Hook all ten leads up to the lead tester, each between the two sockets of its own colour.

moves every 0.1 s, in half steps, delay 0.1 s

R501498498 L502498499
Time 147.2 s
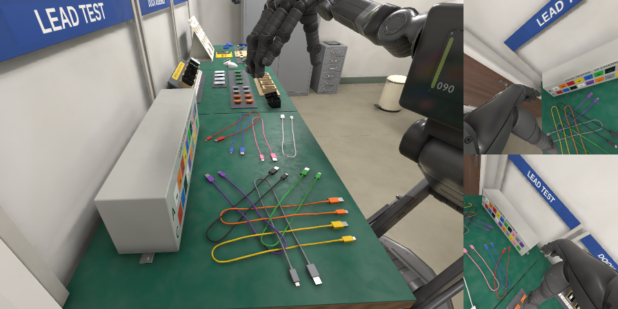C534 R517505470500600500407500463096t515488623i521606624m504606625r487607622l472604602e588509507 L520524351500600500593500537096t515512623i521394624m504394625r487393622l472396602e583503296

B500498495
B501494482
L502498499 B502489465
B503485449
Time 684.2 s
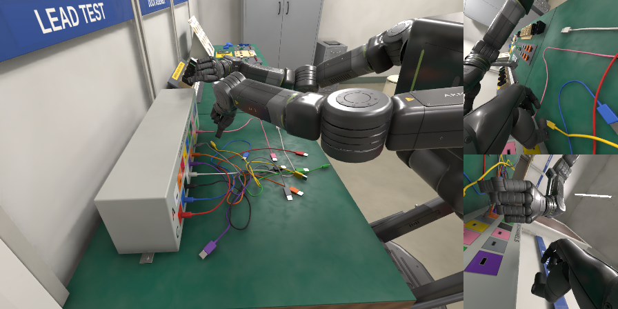C534 R464558438411506455541468415010t517529607i518565608m506544574r490541566l478539559e571575486 L488597424460591508480500402010t517471607i517435608m506457574r490460566l478461559e548545337

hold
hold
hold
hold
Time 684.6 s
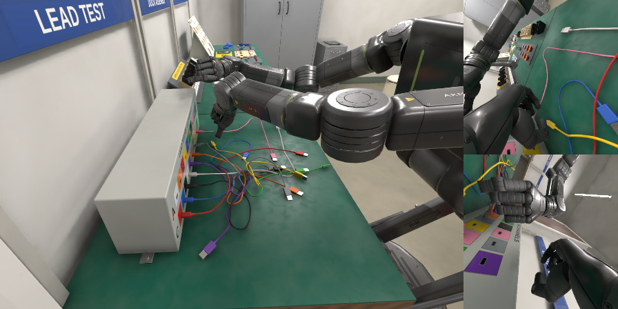C534 R464558438411506455541468415010t517529607i518565608m506544574r490541566l478539559e571575486 L488597424460591508480500402010t517471607i517435608m506457574r490460566l478461559e548545337

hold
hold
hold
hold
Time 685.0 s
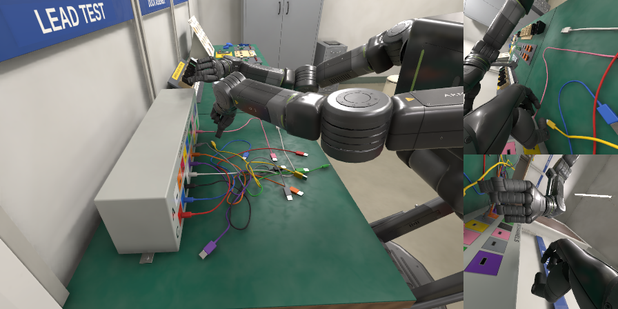C534 R464558438411506455541468415010t517529607i518565608m506544574r490541566l478539559e571575486 L488597424460591508480500402010t517471607i517435608m506457574r490460566l478461559e548545337

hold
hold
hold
Ri500498500 L510478484501494498500
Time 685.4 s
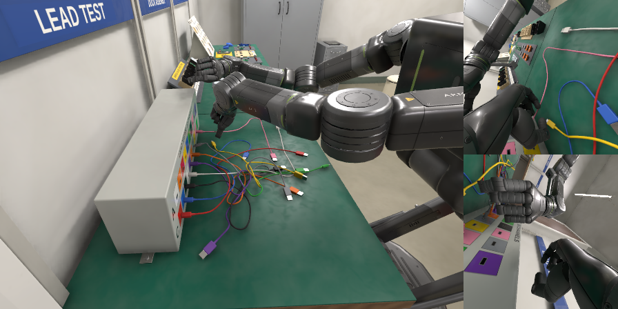C534 R464558438411506455541468415010t517529607i518565608m506544574r490541566l478539559e571575486 L488597424460591508480500402010t517471607i517435608m506457574r490460566l478461559e548545337

Rt500500499i500498499 L515458468501486496500
Rt501508496i502491496m500500498r500500499l501500499 L515434452504480499500e492448431
R503498497t500501499i500499499m500500501r500500501l501500500 L511428447506482506500
R507504496504502493500t501507498i501494498m500500499r500500499l501500499 L501436454510490518500
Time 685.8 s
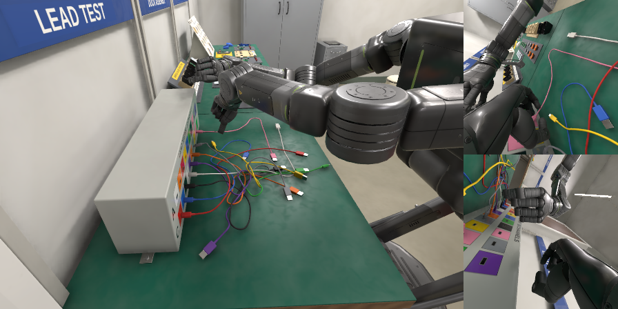C534 R464558438411506455541468415004t518533605i519559606m506544573r490541565l479539559e571575486 L489588417460592506489502401010t517471607i517435608m506457574r490460566l478461559e547540328

R511512495510504484500t500498502i499503502m500500501r500500501l500500501 L492452467514498527500
R517518493514506477500i499503502e517478535 L487462477516502533500
R520522492517506472500 L486470481514504533500
R522524489518508469500 L485472484514506533500
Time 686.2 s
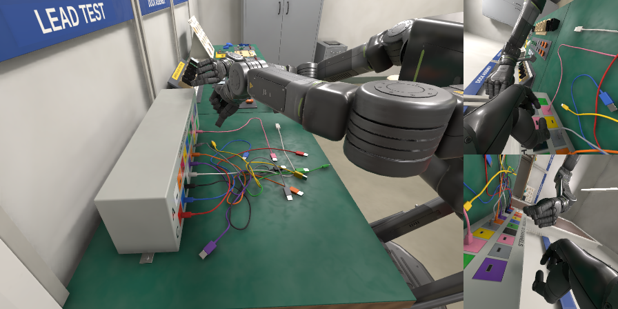C534 R466561437411519458535470411005t518532606i518562607m506544574r490541566l479539559e573573489 L487579411444582513490509401010t517471607i517435608m506457574r490460566l478461559e548534315

R522526489520508469500 L482474482514506533500
R522528489520508469500 L482472481515506535500e509510466
R522528489519508467500 L484470482515506535500
R522528489519508467500 L484472482515506535500
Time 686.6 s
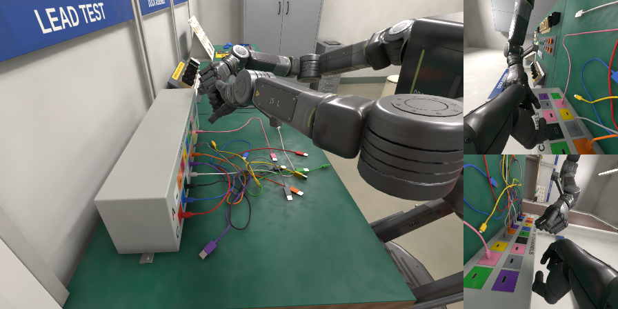C534 R471568436416543467524476406006t518532606i518563608m506544574r490541566l479539560e575566496 L482573408427565523483516403010t517471607i517435608m506457574r490460566l478461559e549536307

R522526489519508467500 L484474482514506533500
R522526489518506469500 L484472482514506533500
R522526489518508469500 L484472482514506533500
R522528489519508467500 L484472482515506535500
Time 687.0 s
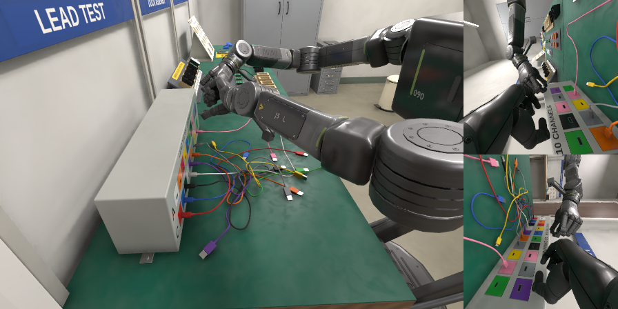C534 R475575435426564478515484403006t518532606i518563608m506544574r490541566l479539560e574559499 L478567405416544531475520405010t517471607i517435608m506457574r490460566l478461559e551541301

R521528487519508467500 L482472482515506535500
R520532477519506467500e470474484 L482472482515506535500
R514538462520506471500 L482472482514506533500
R501542435515502481500 L484474482514504531500
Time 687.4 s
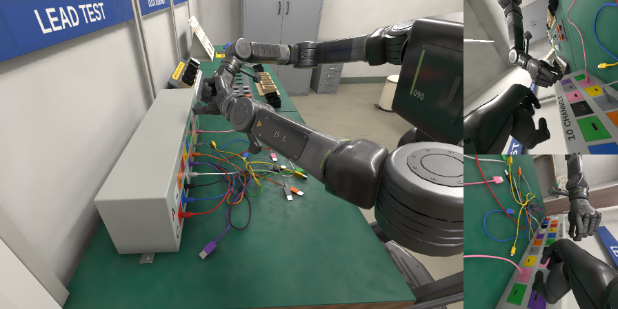C534 R479583432442581491507494400006t518532606i518563608m506544574r490541566l479539560e570553498 L474561403410519538466522409010t517471607i517435608m506457574r490460566l478461559e553547298

R490542411510500491500 L487476483513504528500
R482536405504496499500 L492484488509504522500
R480526414501496504500 L493486492507502515500
R485520436500496506500
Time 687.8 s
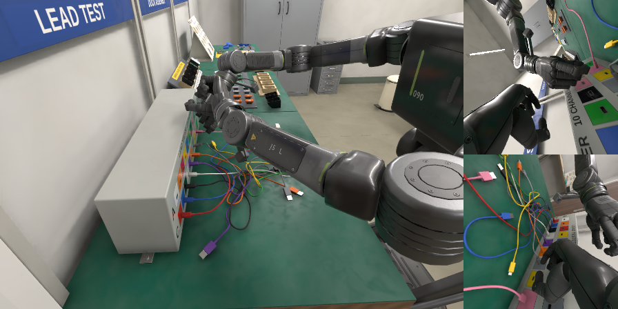C534 R477591416447584496508500400006t518532606i518563608m506544574r490541566l479539560e561554487 L471556400409501541460522411010t517471607i517435608m506457574r490460566l478461559e554550298

R492514454 L502494499501500504500
R497506476
hold
hold
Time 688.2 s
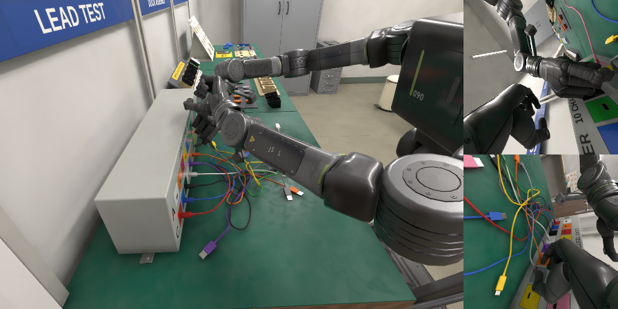C534 R475594408445583495509500400006t518532606i518563608m506544574r490541566l479539560e557557481 L471555400409498541459522411010t517471607i517435608m506457574r490460566l478461559e554551298

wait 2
R502502499
R499508498
R499512498
R499512496
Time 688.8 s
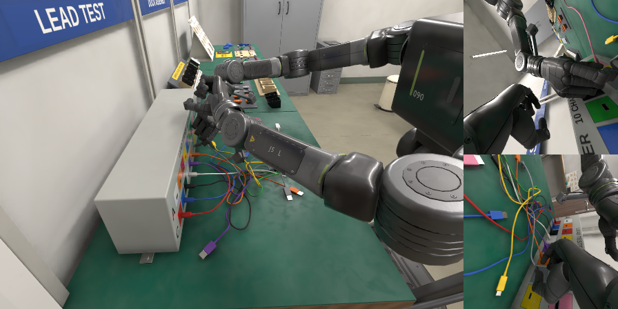C534 R474595408445583495509500400006t518532606i518563608m506544574r490541566l479539560e557557480 L471556400409498541459522411010t517471607i517435608m506457574r490460566l478461559e554551298

R499512498
R499512498e499500496
R500508500
hold
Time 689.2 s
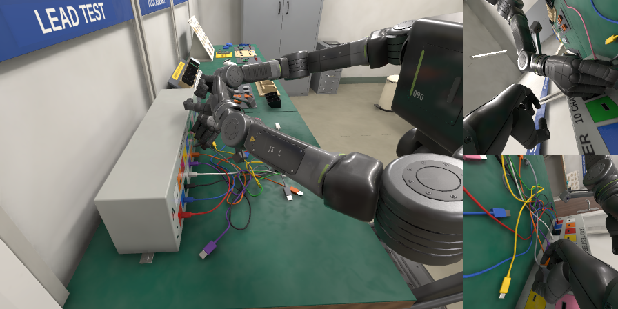C534 R474598407445583495509500400006t518532606i518563608m506544574r490541566l479539560e557558480 L471555400409498541459522411010t517471607i517435608m506457574r490460566l478461559e554551298

hold
hold
Rt500503500i501497500
Rt500505500i501495500
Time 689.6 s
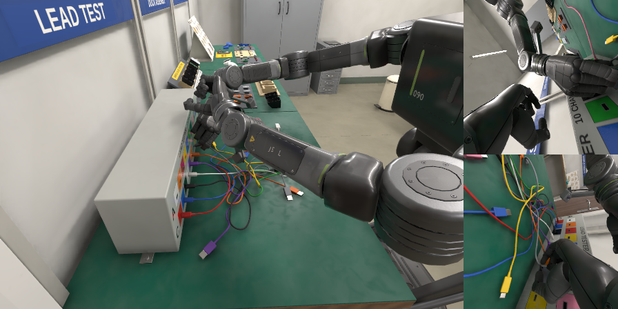C534 R474598408445583495509500400006t518532606i518563608m506544574r490541566l479539560e557558480 L471556400409498541459522411010t517471607i517435608m506457574r490460566l478461559e554551298

hold
Ri500495500
Rt500502498i500495498
Rt502514490i503484489m500500498r500500497l500500498
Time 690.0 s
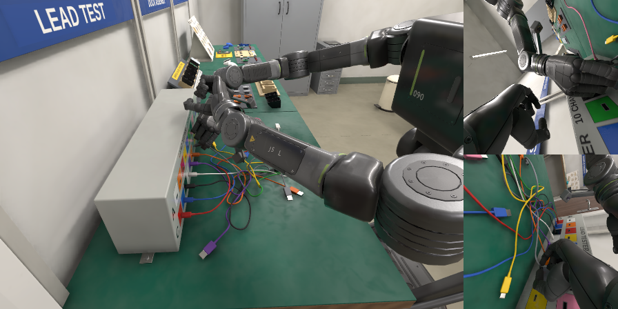C534 R474598408445583495509500400001t518535607i518558609m506544574r490541566l479539560e557558480 L471556400409498541459522411010t517471607i517435608m506457574r490460566l478461559e554551298

Rt504525481i506476480m500500497
Rt505529477i507474477m500500497r500500497l501500497
Rt504530476i506472476m500500497r500500497
Ri507472476m500500497r500500497l501501498
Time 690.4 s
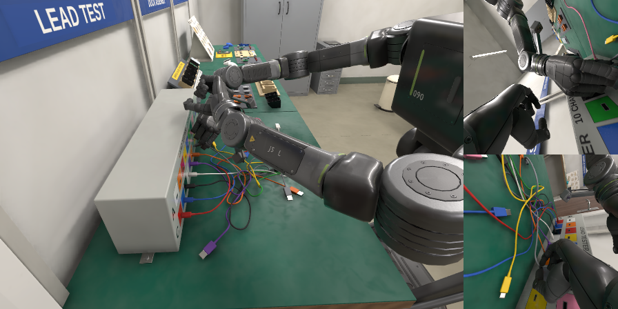C534 R474598408445583495509500400001t519535607i519558608m506544571r490541563l479539557e557558480 L471556400409498541459522411010t517471607i517435608m506457574r490460566l478461559e554551298

Rt504530475m500500497r500500497l501500498
Rm500500497r500500497l500500498
R501498498
Rm500500497r500501497l500500498
R499500496
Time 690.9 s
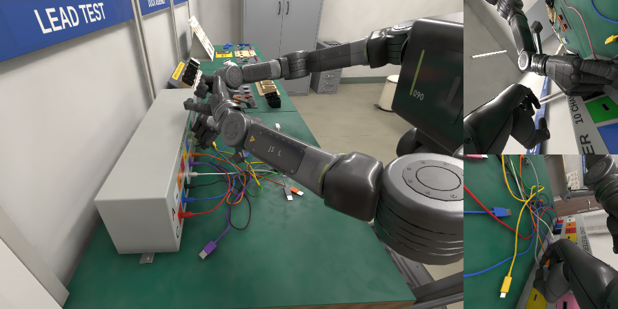C534 R474598408445583495509500400000t519536607i518558608m507544567r490540559l479540554e557558480 L471556400409498541459522411010t517471607i517435608m506457574r490460566l478461559e554551298

R498500494499502502500
R496502495499504504500m500501498r499501499l500501499
R494504494500506506500
R494504494500508508500
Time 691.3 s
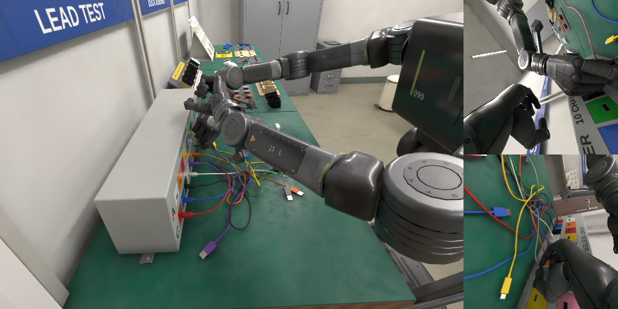C534 R474598407444583495508500400000t519536607i518558608m507544564r490542557l479540552e558558480 L471555400409498542459522411010t517471607i517435608m506457574r490460566l478461559e554551298

R493502496t503530474r500501499l500501499
R493500498
R489498499t502530473i507473479
R487496498
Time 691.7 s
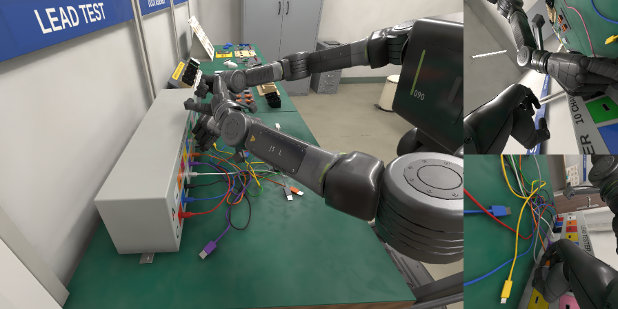C534 R473600407441581498504500400001t521535608i519557606m507545563r490543556l478541551e558559480 L471555400409498541459522411010t517471607i517435608m506457574r490460566l478461559e554551298

R484494501
R486494502t500531471i506474482
R488496508t499524480i505477484
hold
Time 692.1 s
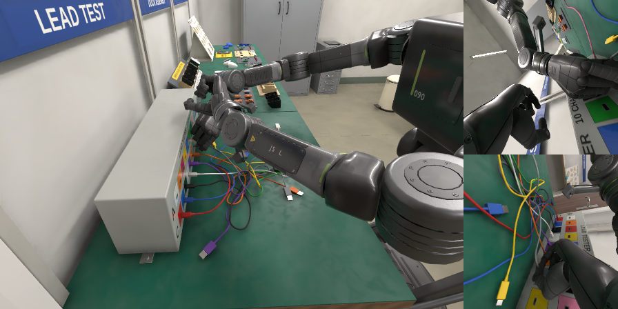C534 R472599406441581497505500400000t524544602i520552603m507545563r490543556l478542551e557559479 L471555400409498541459522411010t517471607i517435608m506457574r490460566l478461559e554551298

R489500512
R488502510i506475483
R488500508t500523480
R488500508i506475482
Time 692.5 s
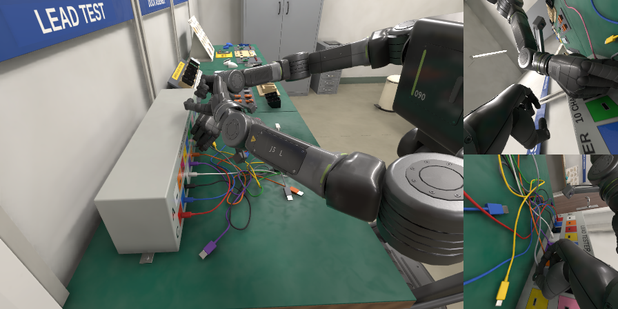C534 R472599406441581497505500400000t524544603i520552604m507545563r490543556l478542551e557559479 L471555399409498541459522411010t517471607i517435608m506457574r490460566l478461559e554551298

R488498508
hold
hold
R492498509
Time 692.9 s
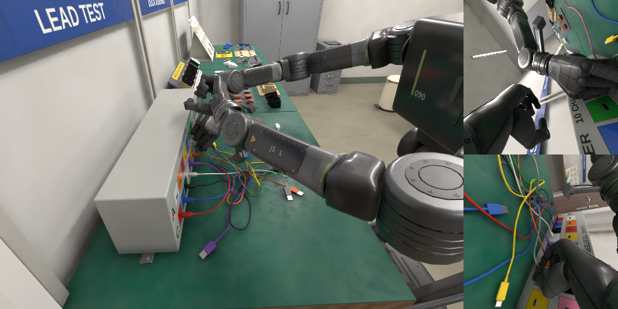C534 R472599405441581497505500400000t524545604i520552604m507545563r490543556l478542551e557559478 L471555400409498541459522411010t517471607i517435608m506457574r490460566l478461559e554551298

R497498509
R500498508
R502498508
R502498508
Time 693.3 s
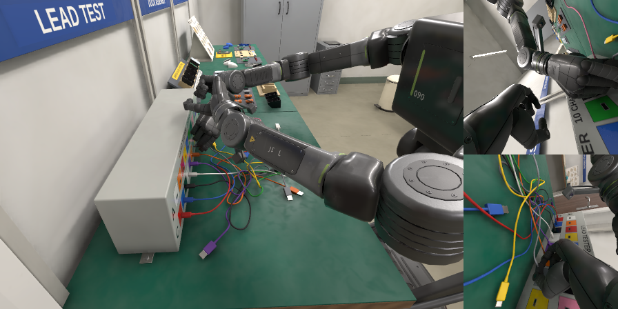C534 R472599405441580497505500400000t524545604i519552605m507545563r490543556l478542551e557559479 L471556400409498541459522411010t517471607i517435608m506457574r490460566l478461559e554551298

R502498508
Ri506474480
hold
Rt499523478
Rt499521482i506476483m500500501r500500501
Rt497509493i502488493m500498503r500499502l501498502
